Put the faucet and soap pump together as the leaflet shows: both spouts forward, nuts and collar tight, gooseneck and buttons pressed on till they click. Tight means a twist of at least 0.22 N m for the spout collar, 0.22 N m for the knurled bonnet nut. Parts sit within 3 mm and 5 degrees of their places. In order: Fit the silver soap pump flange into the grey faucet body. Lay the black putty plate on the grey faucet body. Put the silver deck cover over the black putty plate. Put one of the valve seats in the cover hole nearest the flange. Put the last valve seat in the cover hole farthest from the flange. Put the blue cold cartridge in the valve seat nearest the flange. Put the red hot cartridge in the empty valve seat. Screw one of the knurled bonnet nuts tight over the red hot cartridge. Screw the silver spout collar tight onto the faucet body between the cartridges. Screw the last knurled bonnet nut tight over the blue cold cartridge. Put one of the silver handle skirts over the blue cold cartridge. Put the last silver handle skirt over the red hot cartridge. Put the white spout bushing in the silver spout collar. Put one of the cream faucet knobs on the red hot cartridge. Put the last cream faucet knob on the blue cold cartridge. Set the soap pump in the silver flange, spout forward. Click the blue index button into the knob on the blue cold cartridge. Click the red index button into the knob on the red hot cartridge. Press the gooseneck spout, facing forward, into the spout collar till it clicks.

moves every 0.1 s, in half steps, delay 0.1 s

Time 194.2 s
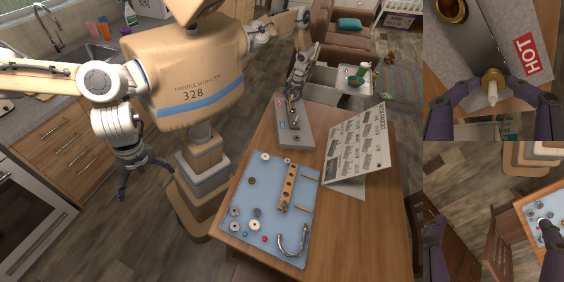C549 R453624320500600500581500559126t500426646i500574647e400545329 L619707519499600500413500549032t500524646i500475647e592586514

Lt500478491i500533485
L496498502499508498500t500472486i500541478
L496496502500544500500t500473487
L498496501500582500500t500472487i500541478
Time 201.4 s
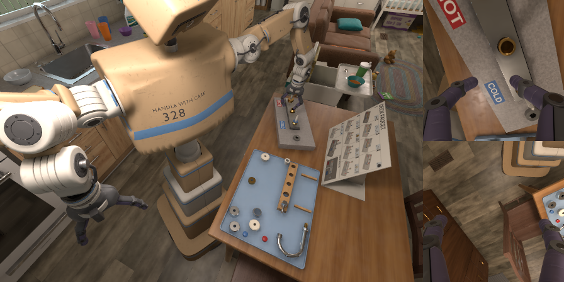C549 R439624293500600500582500558126t500426646i500574647e386545303 L606694486500600500589500454045t500531645i500470646e578574485

L469480377500492500500
L467490372498492501500
L463498373499492503500
L461502374501492502500
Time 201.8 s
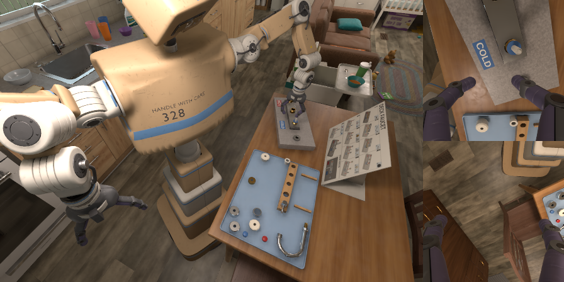C549 R438624293500600500582500558126t500426646i500574647e386545303 L600690461501600500592499460050t500534645i500467646e579574484

L461506379500492500500
L458508380500492500500
L455508380500492500500
L452510379500494500500
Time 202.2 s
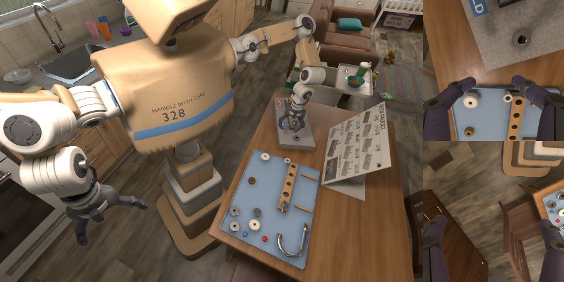C549 R438624293500600500582500558126t500426646i500574647e386545303 L592692434500600500594500466050t500534645i500467646e587589476

L449514380500492500500e527590396
L447514381500492500500e523566378
L448514383500492500500e518540367
L443516383500492500500e509524358
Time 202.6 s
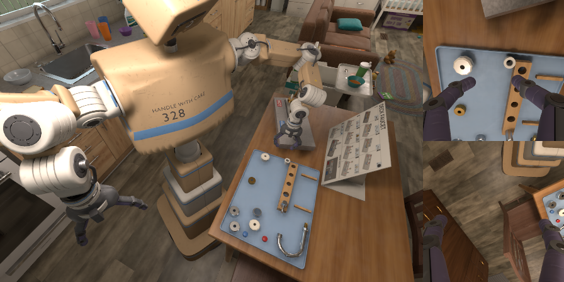C549 R438624293500600500582500558126t500426646i500574647e386545303 L582695407500600500596500471050t500534645i500467646e593608455

L442516386500492500500e497508357
L441518387500492500500e486496356
L439518392500494500500e471488358
L439520392499494498500e455498371
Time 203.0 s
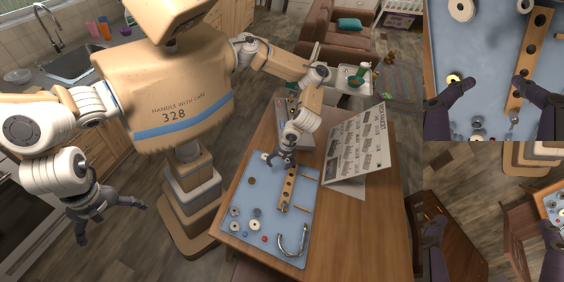C549 R438624292500600500582500558126t500426646i500574647e386545303 L569699381500600500597500477050t500534645i500467646e593610423

L436522391499492498500e439514383
L432524391498492501500e425522392
L430528396498492501500
L434528405497492499500
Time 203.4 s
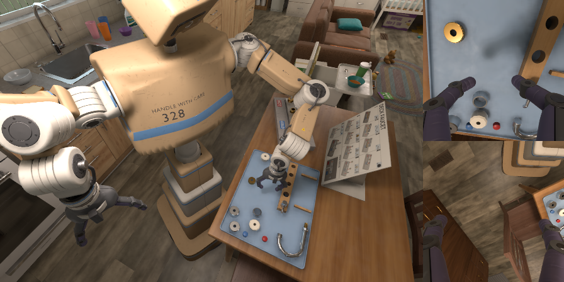C549 R438624292500600500582500558126t500426646i500574647e385545303 L556705356500600501598500483050t500534645i500467646e580612397

L447526428
L466524452497498499500
L482514477498498501500
L494504496
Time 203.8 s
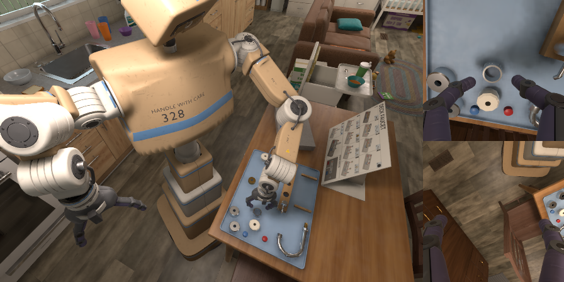C549 R438624292500600500582500558126t500426646i500574647e385545303 L545711339500600501599500487050t500534645i500467646e563615382

hold
hold
hold
hold
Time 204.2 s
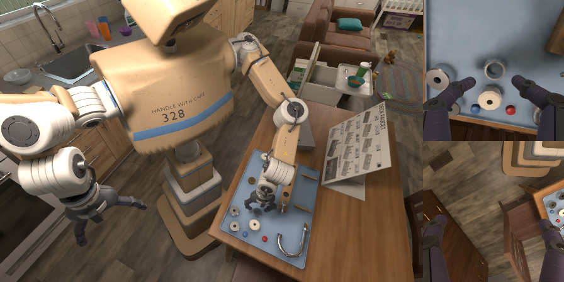C549 R438624292500600500581500558126t500426646i500574647e386545303 L544712338500600500599500487050t500534645i500467646e561616381

L503498505
hold
hold
hold
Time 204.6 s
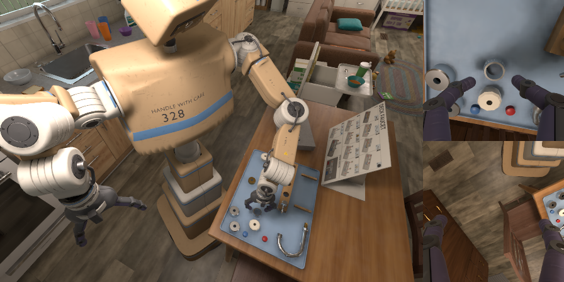C549 R438624292500600500582500558126t500426646i500574647e385545303 L544712338500600500599500487050t500534645i500467646e562616382

L502514504
L503532505
L502540504
L502536504
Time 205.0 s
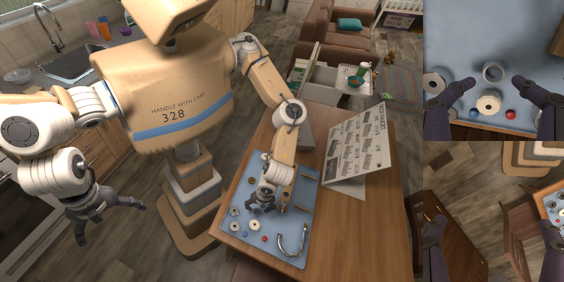C549 R438624292500600500582500558126t500426646i500574647e385545303 L545716339500600501599500487050t500534645i500467646e560618382

L500522504
hold
hold
Lt500495500i500506500
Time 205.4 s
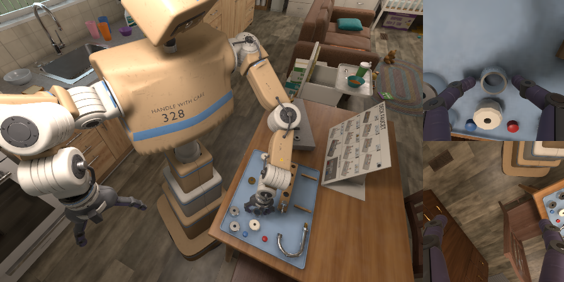C549 R438624292500600500582500558126t500426646i500574647e385545303 L545721339500600500599500487050t500534645i500467646e557621382

Lt500499500i500502500
Lt500493499i500510498
Lt500496500i500505500
hold
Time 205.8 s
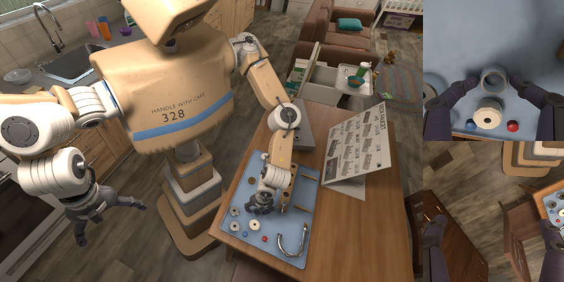C549 R438624292500600500582500558126t500426646i500574647e385545303 L545721339500600500599500487039t500529645i500473646e557621382

Lt500500501i500499501
Lt500495499i500508498
Lt500488497i500518495
Lt500484495i500525491
Li500523492
Lt500482494i500524491
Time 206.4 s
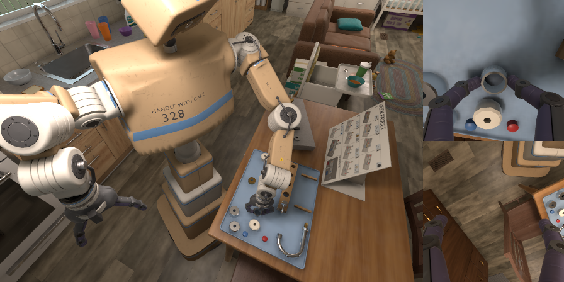C549 R438624292500600500582500558126t500426646i500574647e385545303 L545721339500600500599500487033t500526645i500477646e557621382

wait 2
L508482516500490500500
L517466536500476500500
L537460567500456500500
L552460595500436500500
